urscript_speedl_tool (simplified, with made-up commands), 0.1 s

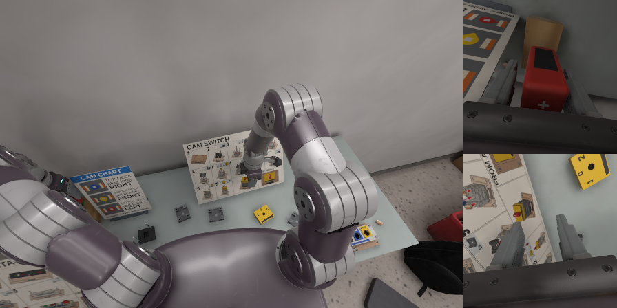R 78 734 382, 0 100 1, 17 1 -99, 46. L -612 712 293, 0 100 0, -96 0 -27, 60. Base. Camera 891, 0 82 57, 100 0 0

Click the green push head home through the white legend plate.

right: speedl(in_tool([0.000, 0.000, 0.000, 0.00, 0.00, 0.00]), a=5)
right: rq_move(129)
left: speedl(in_tool([0.000, -0.003, -0.126, 0.00, 0.00, 0.00]), a=5)
left: rq_move(92)
set_base([0.000, 0.000, 0.00])
